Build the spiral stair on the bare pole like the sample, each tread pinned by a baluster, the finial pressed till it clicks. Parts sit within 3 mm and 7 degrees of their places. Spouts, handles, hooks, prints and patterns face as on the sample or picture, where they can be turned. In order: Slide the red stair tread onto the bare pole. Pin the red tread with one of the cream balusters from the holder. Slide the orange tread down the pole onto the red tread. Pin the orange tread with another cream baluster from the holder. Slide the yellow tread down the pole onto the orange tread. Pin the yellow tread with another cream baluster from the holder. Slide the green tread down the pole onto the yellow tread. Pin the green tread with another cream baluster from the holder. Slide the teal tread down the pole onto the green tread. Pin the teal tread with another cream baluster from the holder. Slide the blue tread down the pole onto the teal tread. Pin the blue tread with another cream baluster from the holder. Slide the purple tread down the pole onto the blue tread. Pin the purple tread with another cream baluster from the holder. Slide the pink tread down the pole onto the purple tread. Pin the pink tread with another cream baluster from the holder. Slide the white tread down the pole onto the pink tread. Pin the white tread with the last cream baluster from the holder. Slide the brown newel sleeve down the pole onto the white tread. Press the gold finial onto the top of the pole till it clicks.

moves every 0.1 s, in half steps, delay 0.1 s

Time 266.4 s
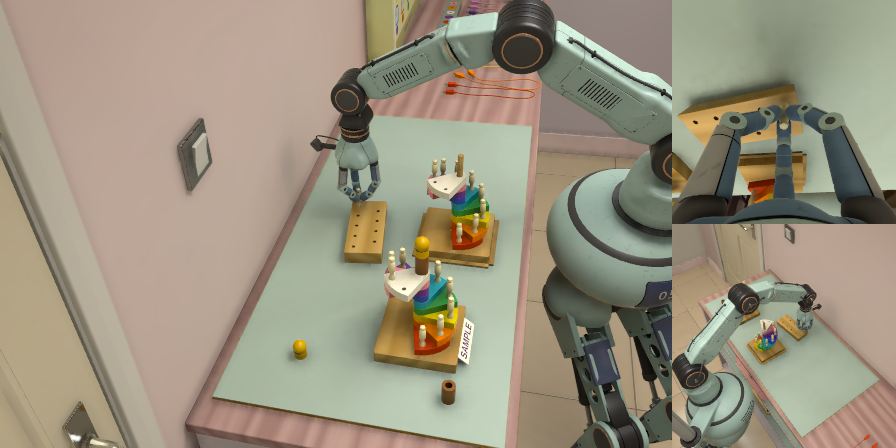C538 R497724564501600500576500566006t500489646i510505646m491505646e572626540

R500498500
R500484500
R503464500
R505446497500498500500
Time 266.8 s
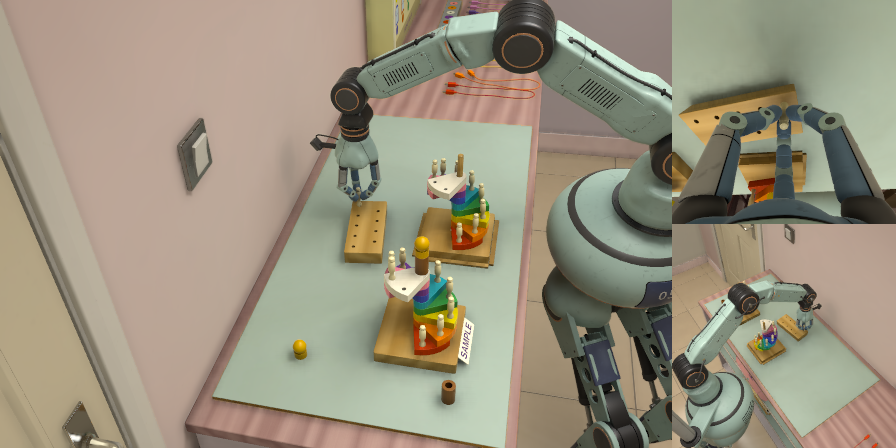C538 R497722564501600500576500566006t500489646i509506646m491505646e573625540

R509430492500492500500
R524414481500478500500
R540402471500462500500
R552398463500448500500
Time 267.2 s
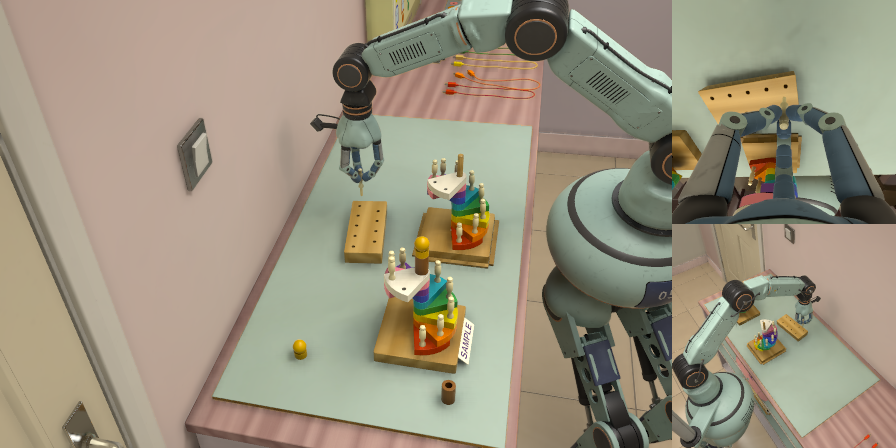C538 R500707562500600500570500571006t500489646i509506646m491505646e578617538

R561400455500440497500
R568410447500440497500
R574418442498438499500
R583432439498438499500
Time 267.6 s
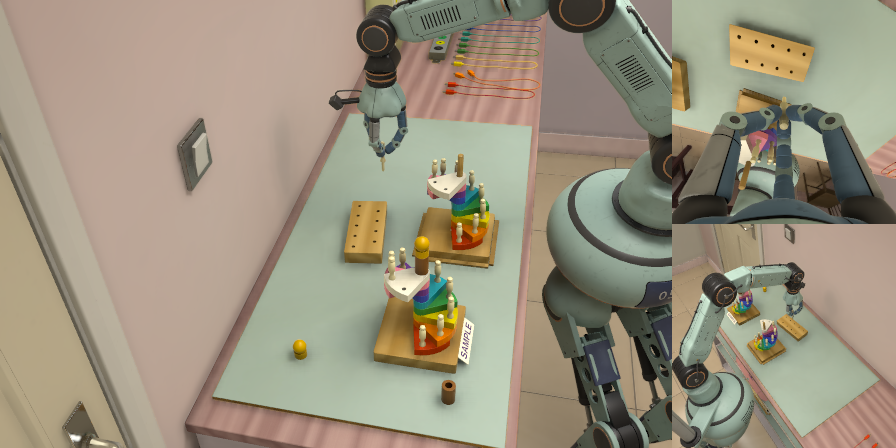C538 R513686553500600500535500594006t500489646i509506646m491505646e594603530

R584446437501438498500
R576472444501438498500
R561498455500442497500
R537520471498456499500
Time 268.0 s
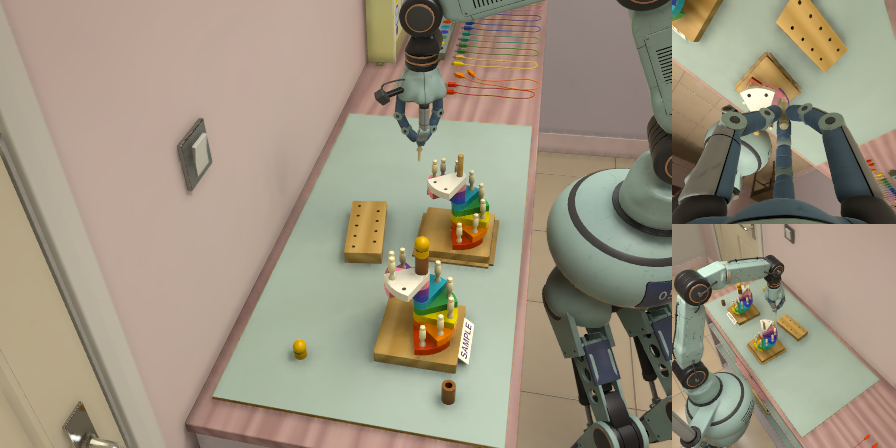C538 R531675540499600501488499599006t500489646i509506646m491505646e613592522

R517528486498472499500
R507520495498486499500
hold
Ri483489488
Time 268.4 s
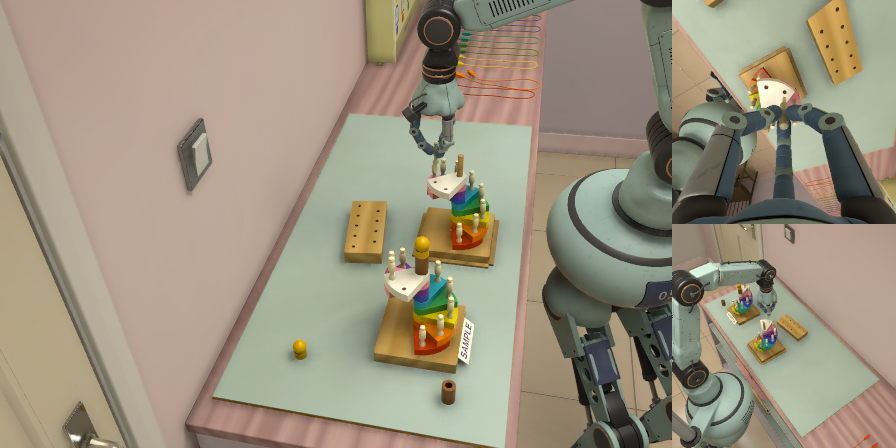C538 R536679536500600500465500594006t500489646i509506646m491505646e617591520

hold
R499502502
R499512502
R499522502
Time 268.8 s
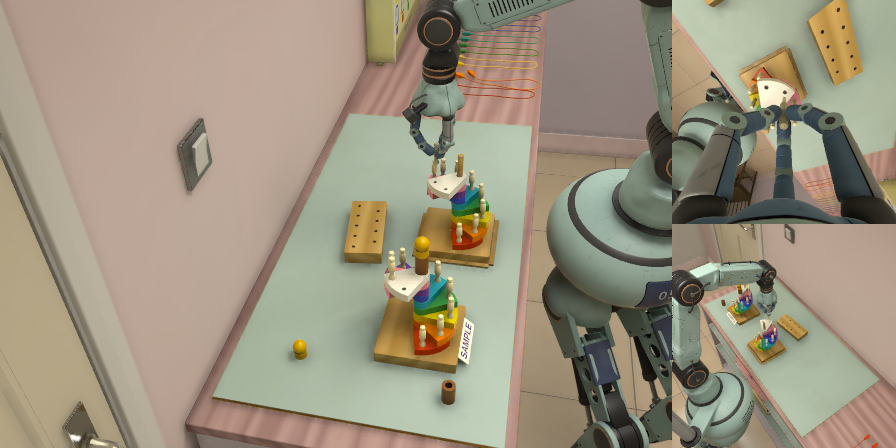C538 R536679536500600499465501594006t500489646i510505646m491505646e617591520

R499524502
R500520500
R502518501
R500518500
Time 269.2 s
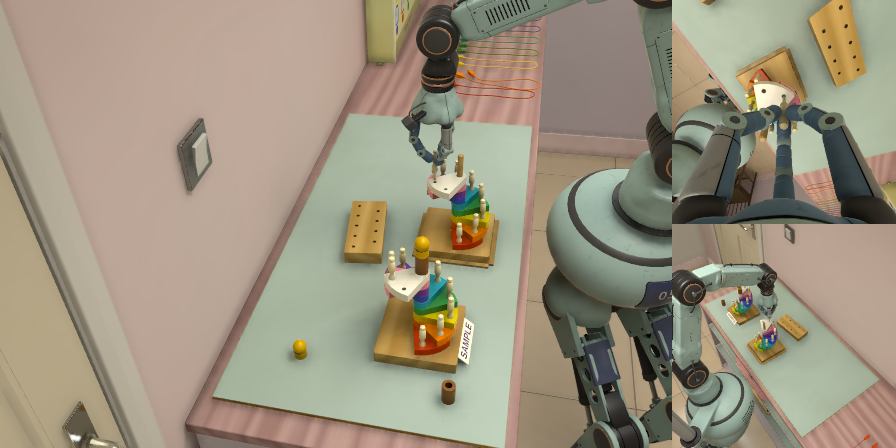C538 R536684536500600499465501594006t500489646i510505646m491505646e615592520

R500520500
R501520498
R500520500
R500520500
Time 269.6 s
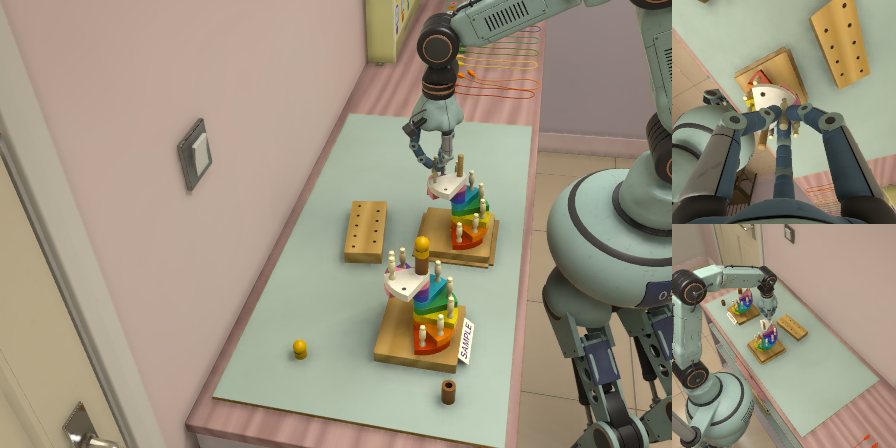C538 R536687536500600499465501594006t500489646i510505646m491505646e614592520

R500522500
R500520500
hold
hold
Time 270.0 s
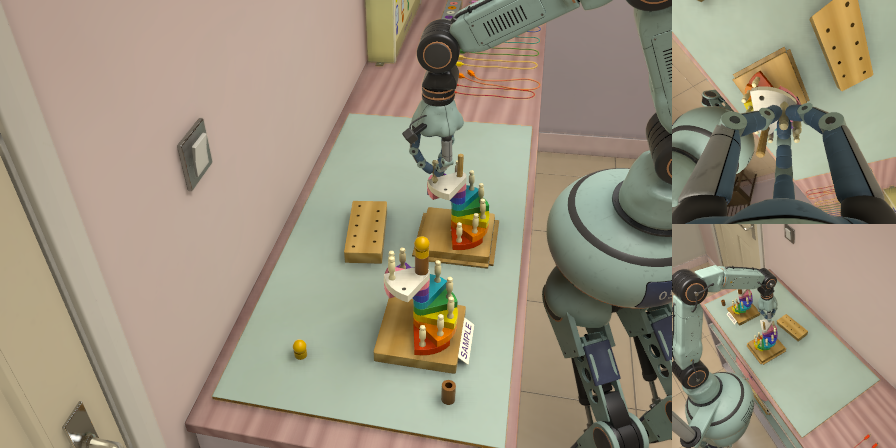C538 R536690536500600500465500594006t500489646i510505646m491505646e613593520

hold
Rt500507496i491494495m509494495
Rt500499500i499500500m501500500
Rt500498500i502501500m498501500
Rt500496500i503502500m497502500
Rt500495500i505503500m494503500
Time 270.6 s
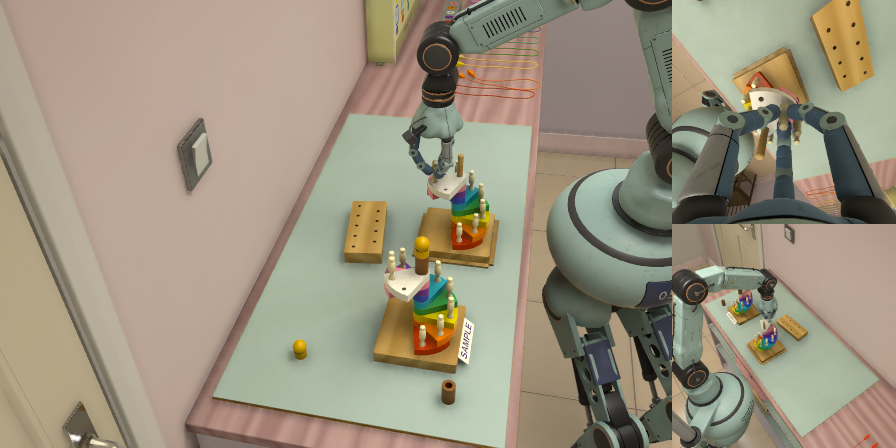C538 R536691536500600500465500594009t500487646i511506646m490506646e613593520

R500502500t500495500i505503500m494503500
Rt500497500i503502500m496502500
hold
hold
hold
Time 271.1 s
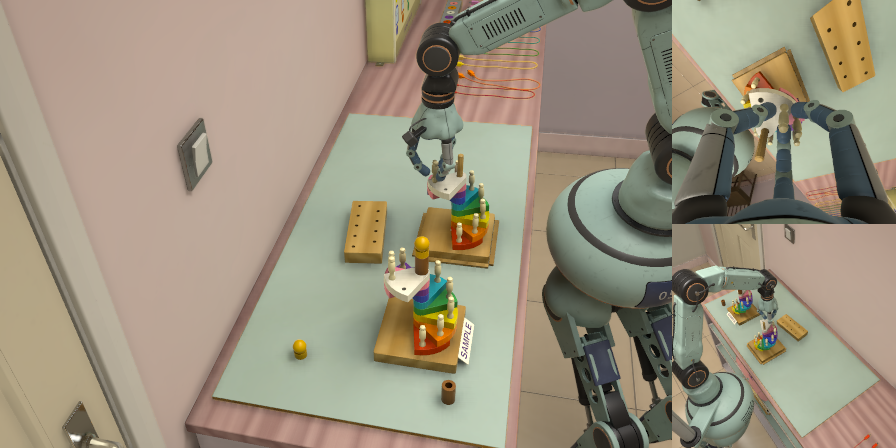C538 R536692536500600499465501594021t500481646i516509646m484509646e613593520

R500482500t500490500i509505500m491505500
R500464500
R503452497500502500500
R507446488500508500500
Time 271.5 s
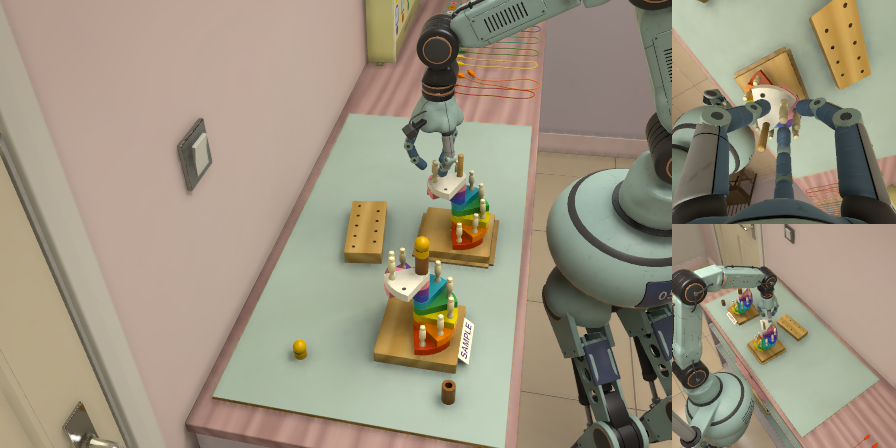C538 R536687536500600499465501594037t500473646i523513646m477513646e614592520

R518456463500522500500
R530474436501534498500
R544500414500540497500
R550526403498544499500
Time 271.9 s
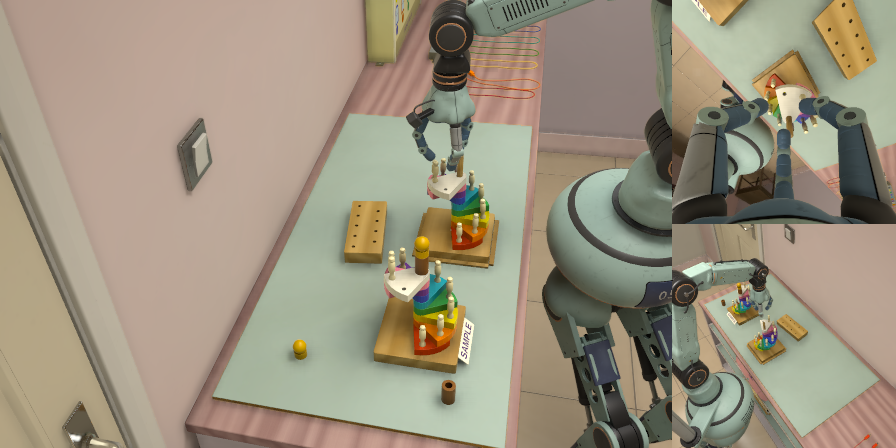C538 R541679526500600500484500599041t500471646i525514646m475514646e621590517

R545546412500546500500
R535556430500544500500
R523550454498536499500
R513536475497528500500
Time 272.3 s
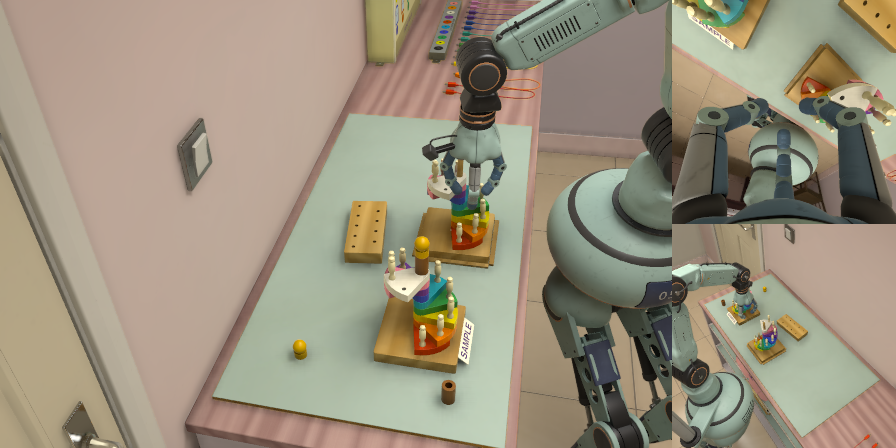C538 R550689509501600501516499599041t500471646i525514646m475514646e628589511

R506518490499516502500
R503504497500504500500
R500500500
hold
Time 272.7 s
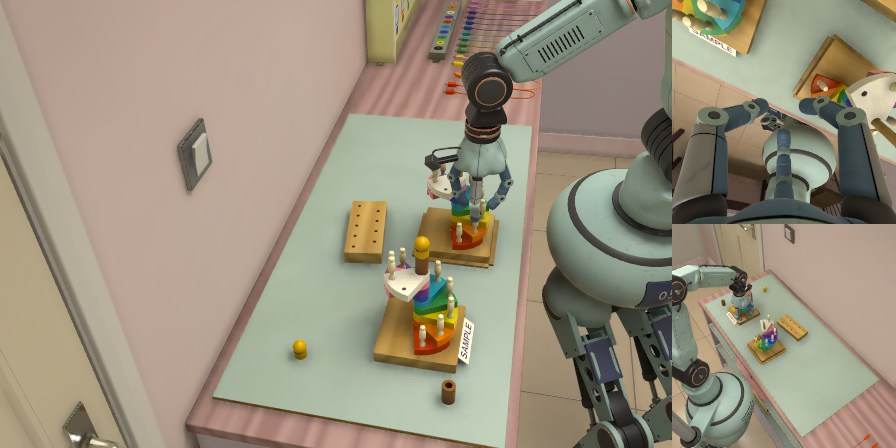C538 R552692507501600500526500597041t500471646i525514646m475514646e628589510

hold
B506496500
B518488500
B530480500
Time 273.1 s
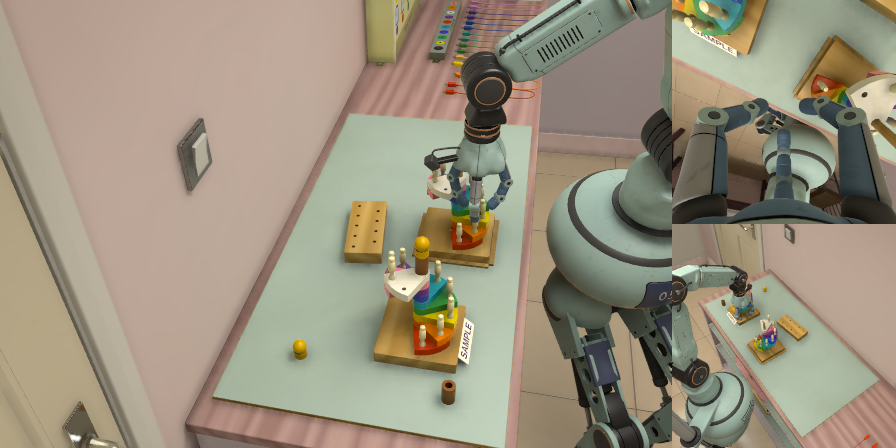C538 R551692506501600500526500597041t500471646i525514646m475514646e627589509

B539473500
B543470500
B542471499
B539474499
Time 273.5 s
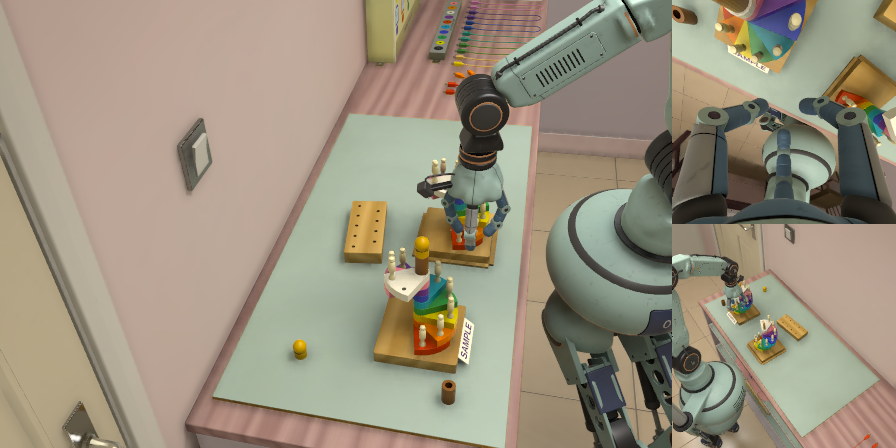C538 R546692485501600500526500597041t500471646i525514646m475514646e623589491

B532478500
B520486500
B508494500
hold
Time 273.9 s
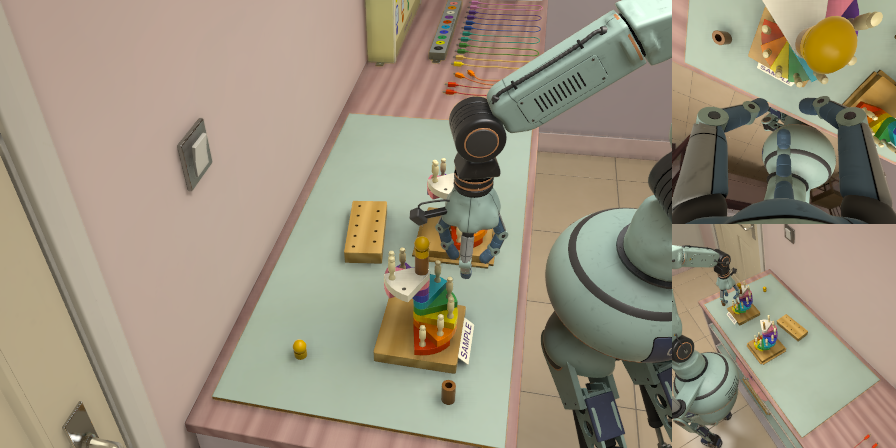C538 R542693470501600501526499597041t500471646i525514646m475514646e619589474

hold
hold
hold
hold
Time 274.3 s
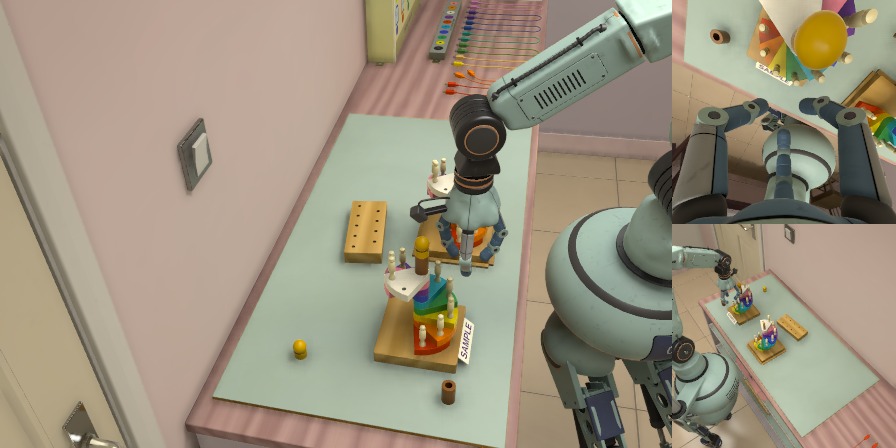C538 R543692471501600500526500597041t500471646i525514646m475514646e619589474

hold
R505506488
R509516471500502500500
R514528449
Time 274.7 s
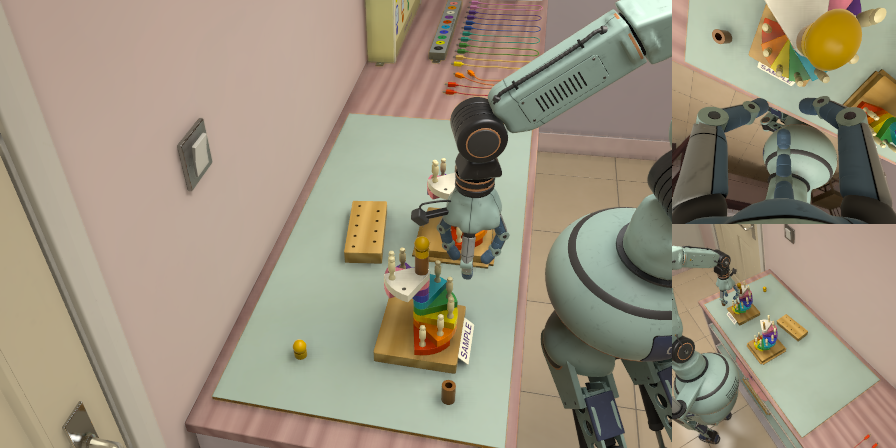C538 R543693469501600500526500597041t500471646i525514646m475514646e619590474

R517540430500504500500
R509554414
R499564408498504499500
R482570409497504500500
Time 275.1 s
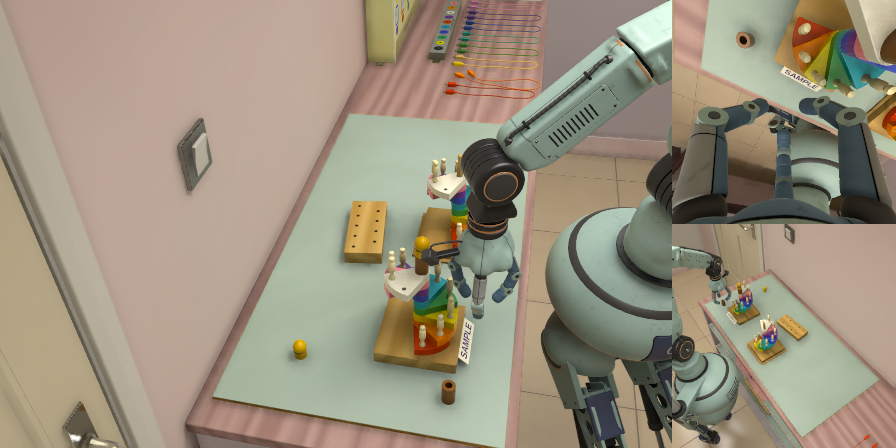C538 R546703453501600501529499596041t500471646i525514646m475514646e616591469

R465572421499504502500
R451566440499504502500
R442558460497504500500
R450542476
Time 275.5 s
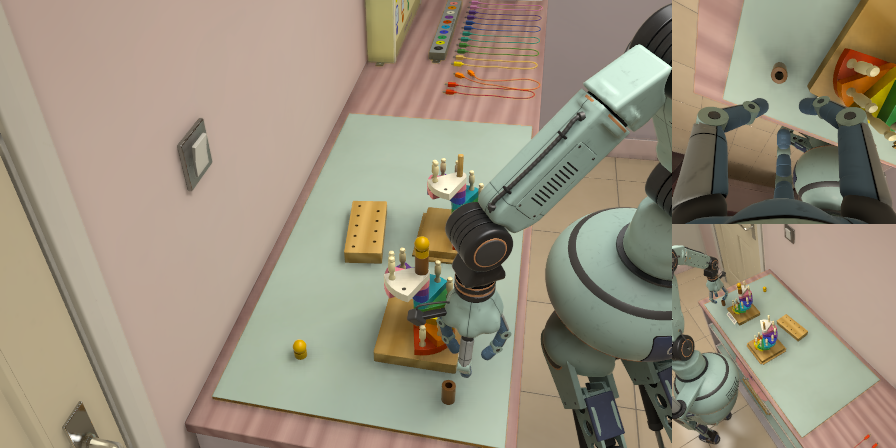C538 R538718438501600501532499595041t500471646i525514646m475514646e603599459

R464524490499502502500
R481510497
hold
hold
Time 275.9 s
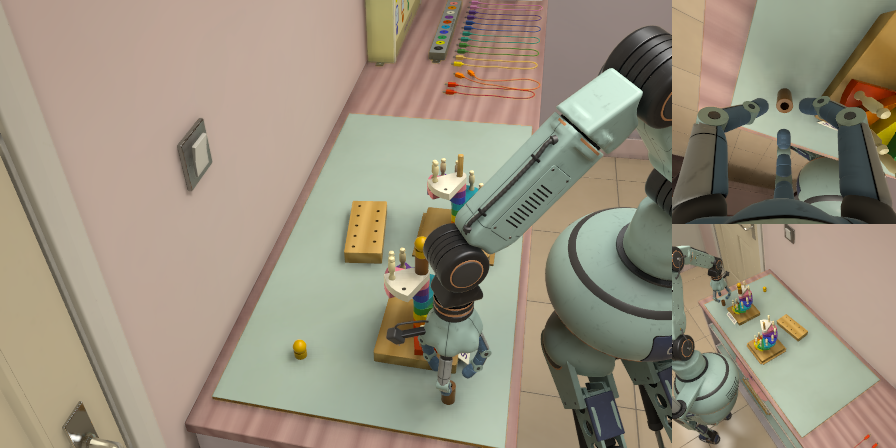C538 R531723436501600500533499594041t500471646i525514646m475514646e595605456

hold
R502510501
R500520503
R500528503
R500530500
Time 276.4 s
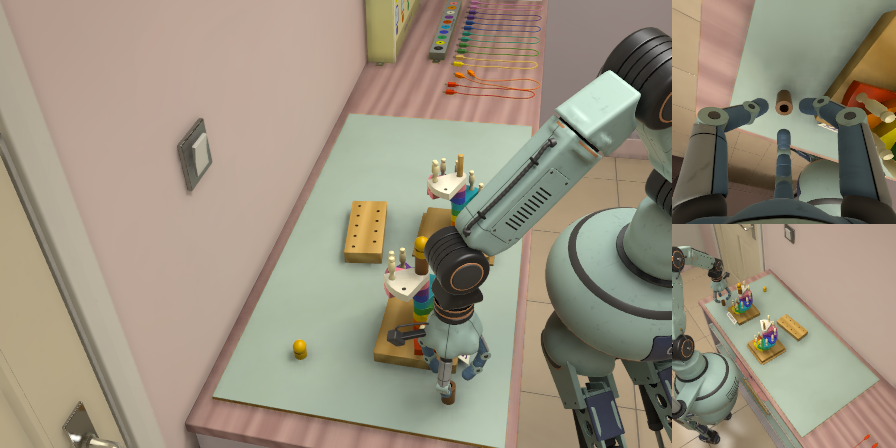C538 R531725436501600500533500594041t500471646i525514646m475514646e594606456

R500526500
R500520500
R500514500
R500508500
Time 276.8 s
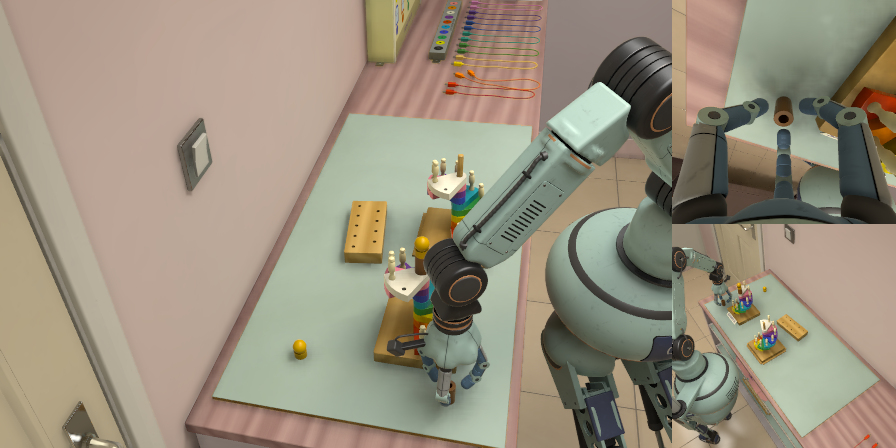C538 R531730436501600500533500594041t500471646i525514646m475514646e591608454

R500504500
hold
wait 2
Rt500504500i496498500m504498500
hold
